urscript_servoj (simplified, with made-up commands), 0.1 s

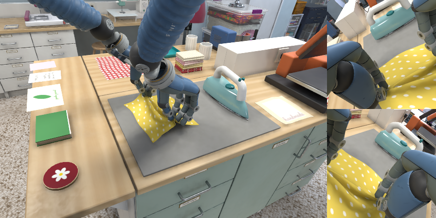R joints 117 -11 29 84 89 47 -54, 772 -26 914, 3 2 -100, 85 -53 2, 0, tips 26 70 194, 37 91 199, 8 88 197, -22 88 194. L joints 105 14 32 61 -13 -21 -40, 886 134 914, -1 -4 -100, -77 63 -2, 0, tips 28 -73 193, 37 -90 198, 7 -87 197, -22 -88 194. Torso joints 335. Camera 167 -178 1382, 78 24 -58, 33 -94 5
right: servoj([2.0369, -0.1916, 0.5020, 1.4715, 1.5585, 0.8243, -0.9376])
right: rq_move(255)
right: set_thumb([0.026, 0.070, 0.194])
right: set_index([0.037, 0.091, 0.199])
right: set_middle([0.008, 0.088, 0.197])
right: set_ring([-0.022, 0.088, 0.194])
left: servoj([1.8265, 0.2412, 0.5629, 1.0688, -0.2196, -0.3620, -0.7048])
left: rq_move(255)
left: set_thumb([0.028, -0.073, 0.193])
left: set_index([0.037, -0.090, 0.198])
left: set_middle([0.007, -0.087, 0.197])
left: set_ring([-0.022, -0.088, 0.194])
set_torso([0.335])

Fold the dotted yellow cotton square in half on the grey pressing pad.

right: servoj([2.0570, -0.1810, 0.5160, 1.4763, 1.5769, 0.8339, -0.9657])
right: set_thumb([0.030, 0.087, 0.187])
right: set_index([0.036, 0.076, 0.193])
right: set_middle([0.008, 0.085, 0.196])
left: servoj([1.8486, 0.2405, 0.5570, 1.0744, -0.2176, -0.3779, -0.6950])
left: set_thumb([0.030, -0.086, 0.187])
left: set_index([0.036, -0.076, 0.193])
left: set_middle([0.007, -0.084, 0.196])
